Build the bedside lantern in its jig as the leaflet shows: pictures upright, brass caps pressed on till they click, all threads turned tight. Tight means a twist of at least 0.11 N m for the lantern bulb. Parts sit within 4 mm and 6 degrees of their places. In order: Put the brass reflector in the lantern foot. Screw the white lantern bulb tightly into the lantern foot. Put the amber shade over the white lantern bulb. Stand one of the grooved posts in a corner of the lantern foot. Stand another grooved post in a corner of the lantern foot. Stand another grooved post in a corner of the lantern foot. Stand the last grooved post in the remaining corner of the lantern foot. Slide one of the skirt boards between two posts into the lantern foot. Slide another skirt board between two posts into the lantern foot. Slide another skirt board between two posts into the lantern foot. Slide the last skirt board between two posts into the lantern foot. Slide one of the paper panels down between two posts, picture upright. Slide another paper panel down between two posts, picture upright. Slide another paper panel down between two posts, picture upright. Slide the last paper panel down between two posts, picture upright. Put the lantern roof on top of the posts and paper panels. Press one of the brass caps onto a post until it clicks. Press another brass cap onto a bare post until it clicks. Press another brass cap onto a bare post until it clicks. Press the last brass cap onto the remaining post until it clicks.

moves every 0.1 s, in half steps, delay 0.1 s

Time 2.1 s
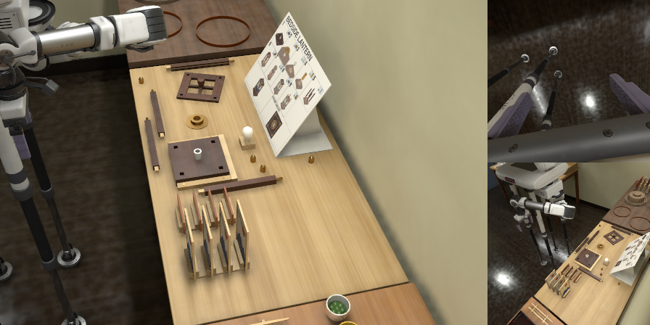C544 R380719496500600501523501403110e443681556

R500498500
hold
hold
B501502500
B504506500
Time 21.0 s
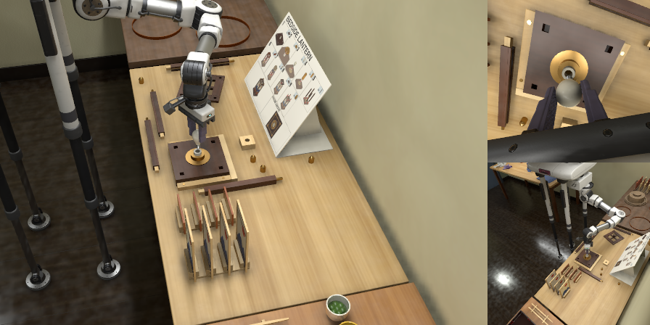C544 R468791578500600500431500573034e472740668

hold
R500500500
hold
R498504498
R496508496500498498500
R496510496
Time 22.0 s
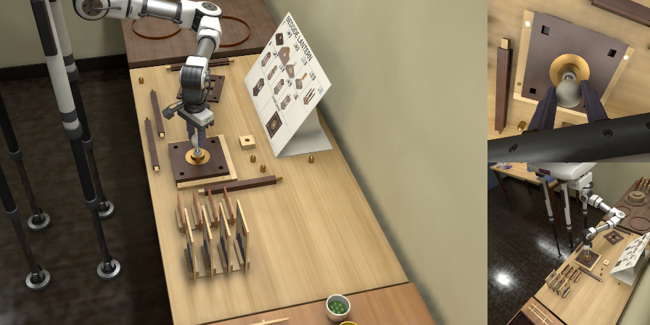C544 R467794577500600500431500572034e472741668

R500508500
R500506500
R500500500
hold
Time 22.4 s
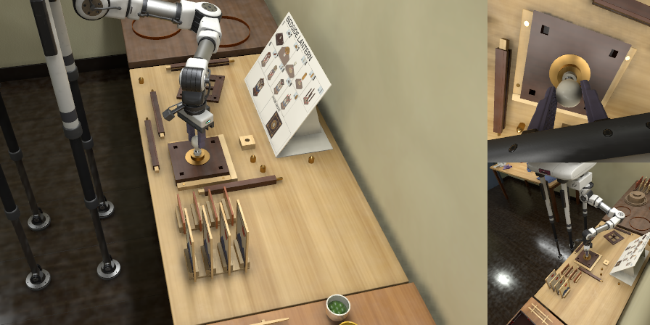C544 R467795577501600500431500572034e472742668

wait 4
R500500500500544500500
R500500500500588500500
R500500500500604498500
R500500500500604498500
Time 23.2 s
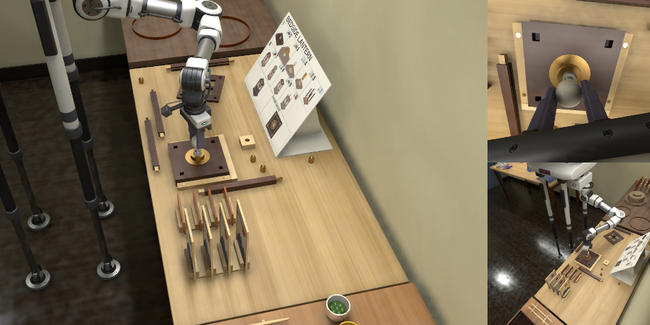C544 R467795577500600500466500594034e473737668

R500500500500604498500
R500500500500604498500
R500500498500606498500e504482498
R500500498500606498500
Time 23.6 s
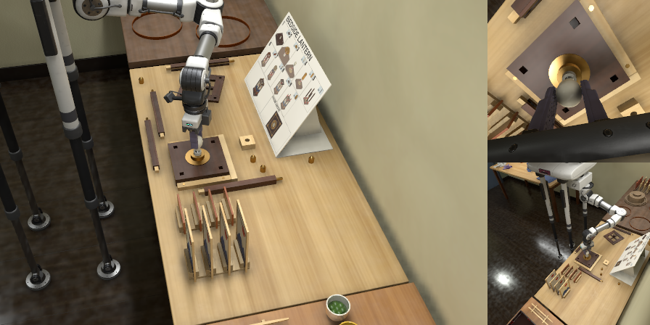C544 R467795578500600499542500591034e474732668

R500500498500604498500
R500500498502604498500
R500500498502606498500
R498500498500606500500
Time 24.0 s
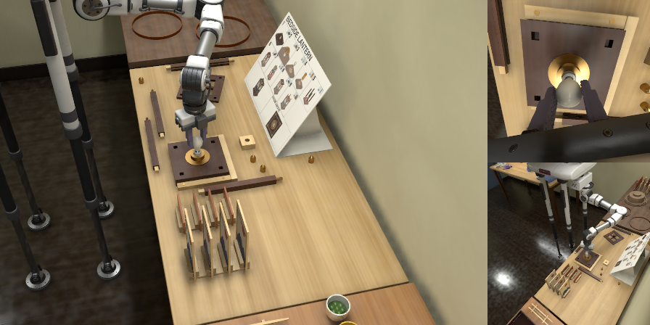C544 R468795578500600500594500535034e475727668

R498500496500604500500e502488496
R498500496500604498500
R498500498500606498500
R498500498500606500500
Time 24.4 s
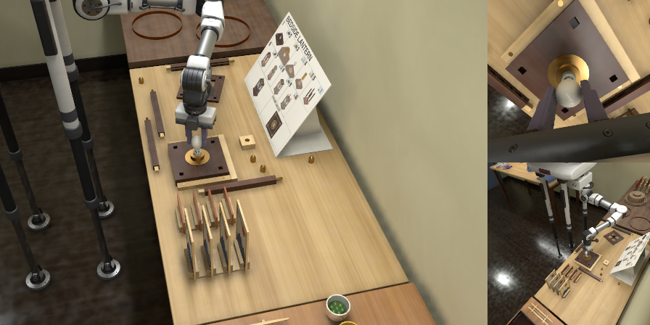C544 R468795577500600500591500458034e475724667

R498500498500604500500
R498500498500604498500
R496500498500606498500e502492496
R496500498500606500500
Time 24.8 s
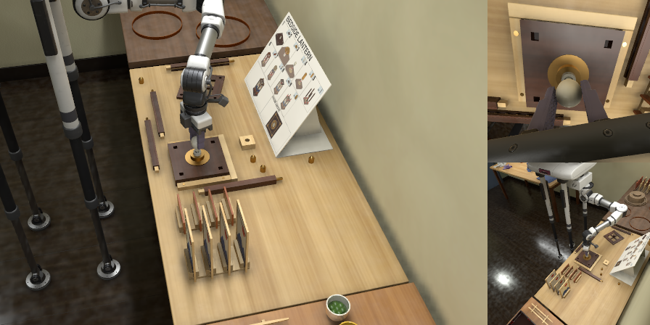C544 R468795577500600500535500406034e476720666

R496500498500604500500
R498500498500604500500
R498500498500606500500
R498500500500606500500
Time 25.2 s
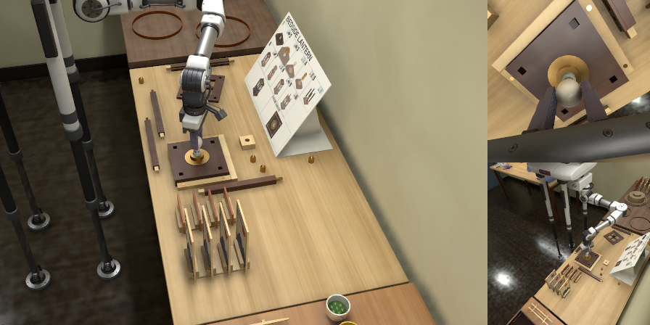C544 R468795577500600500459500409034e476718665

R498500500500604498500
R498500500500598498509
R498500500500562500500
R498500500502522500500
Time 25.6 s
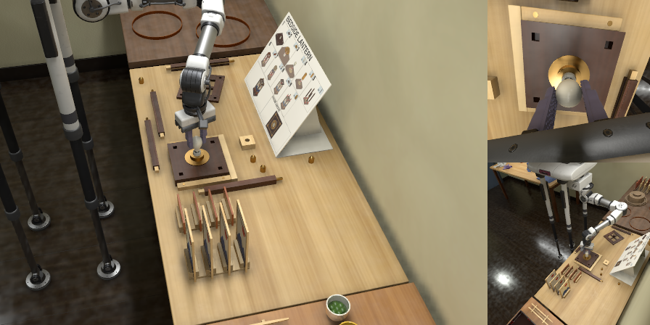C544 R468795577500600500408500460034e476716665

hold
R500500500500492500500
R502500500500454500500
R502500500500414500500
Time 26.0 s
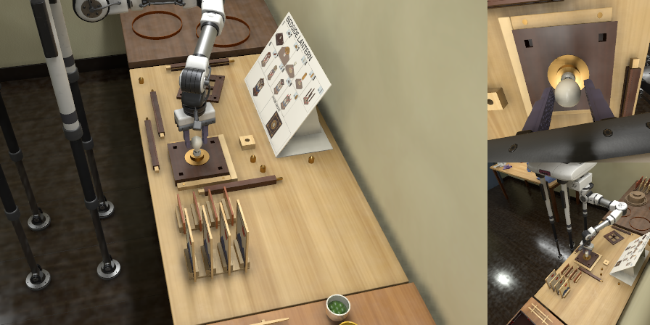C544 R467795577500600501409500458043e476716665

R500500500500396500500e498518506
R500500500498394502500
R500502500498392502500
R500502502500392502500
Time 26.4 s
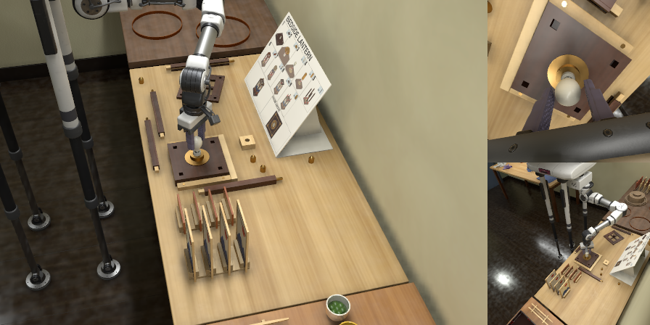C544 R467795577500600500464500407043e476720666

R502498500500392500500
R500500500500392500500
R500500500500394502500
R500500500500394502500
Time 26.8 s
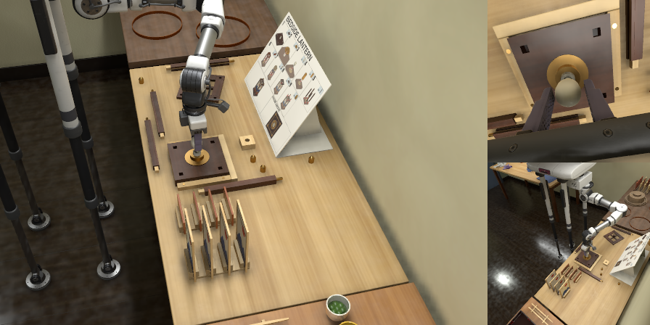C544 R467795577500600500542500409043e476722666

R500500500500392502500
R500500500500392502500e498522506
R500500502500392500500
R500500502500392500500
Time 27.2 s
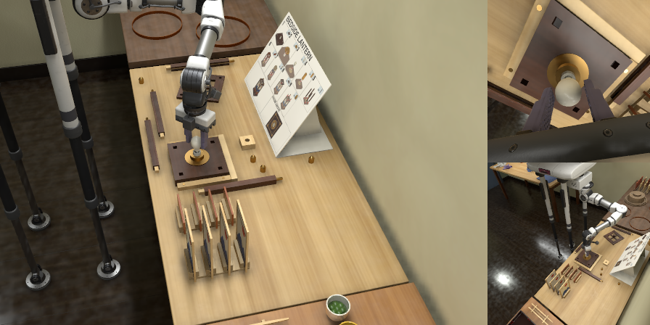C544 R467795577499600500595501468043e475726667

R500498500500392500500
R500500500500392502500
R500500500498394502500e496522502
R500502500500394500500
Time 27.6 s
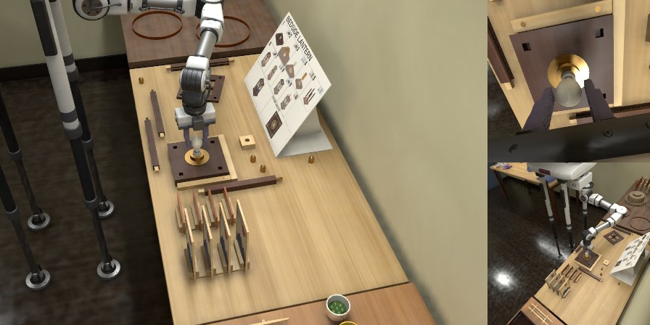C544 R467795577500600500589500546043e475729668

R500500500500392500500
R500500498500392500500e494530500
R500500500500392502500
R500500500500392502500
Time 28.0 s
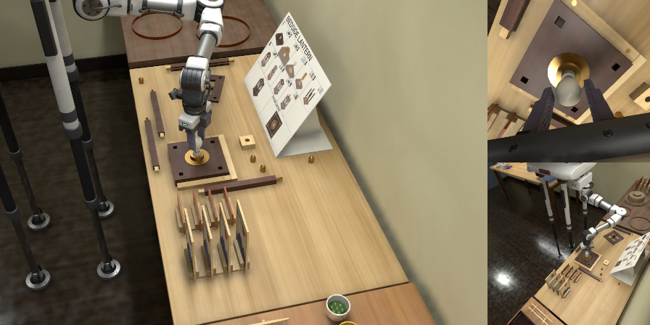C544 R467795577500600500528500596043e473735668

R502500500500392500500
R500500500500394500500
R500500500500394500500
R500500500500400502500
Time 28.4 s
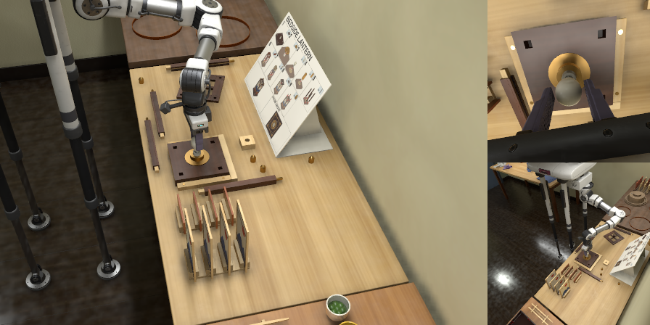C544 R467795577501600500451500587043e472740667

R500500500500436500500
hold
hold
R500500500500500500497
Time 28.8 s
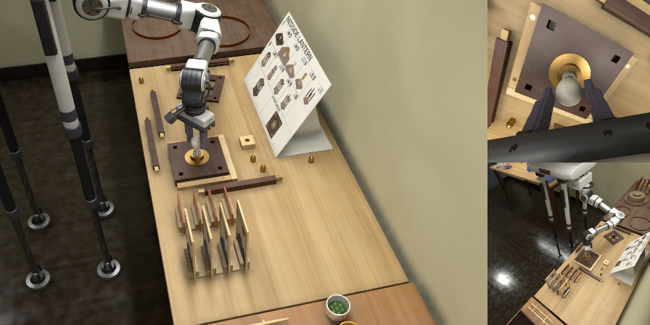C544 R467795577501600500422500562043e472742667

hold
hold
hold
R500500500500500500497
hold
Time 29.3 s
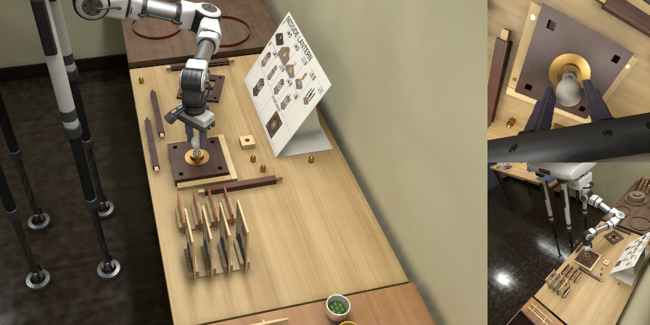C544 R467795577501600500421500562037e472742667

R500500500500500500497
hold
R502500500500500500497
hold
hold
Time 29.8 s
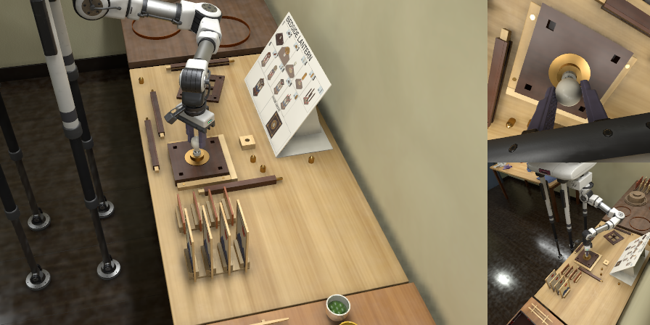C544 R467795577501600500421500562034e472742667

hold
R500500500500546500500
R500500500500590500500e506480502
R500502500500606498500
R500502500500608498500
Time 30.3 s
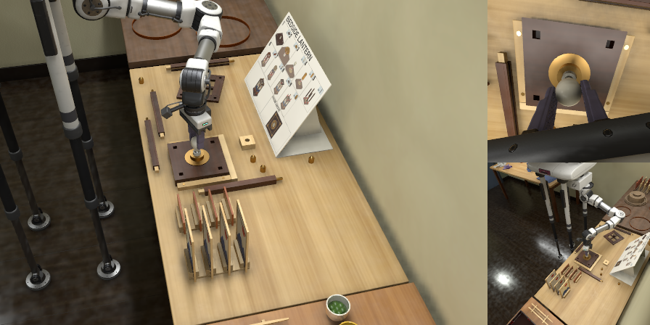C544 R467795577501600500463500593034e473738668

R500502500500608498500
R500502500500608500500
R500502500502608500500e504482500
R500502500500608498500
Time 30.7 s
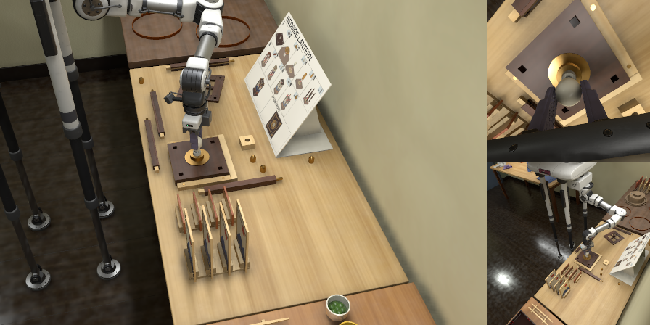C544 R467795577500600500542500591034e474733668

R500502500500608498500
R500502500500608498500
R500502500502606498500
R500502500502606498500
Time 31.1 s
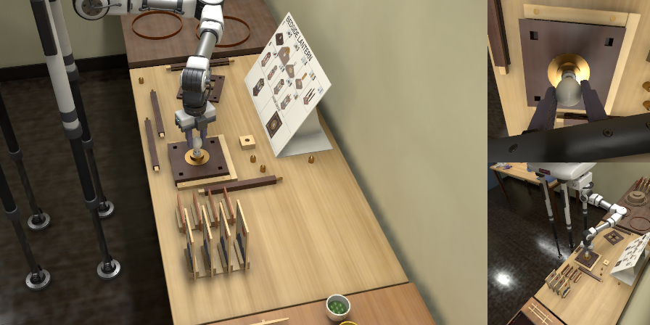C544 R467796577500600499594500533034e475728667

R500502500500608498500e502486498
R500502500500608498500
R500502500500608498500
R500502500500608498500
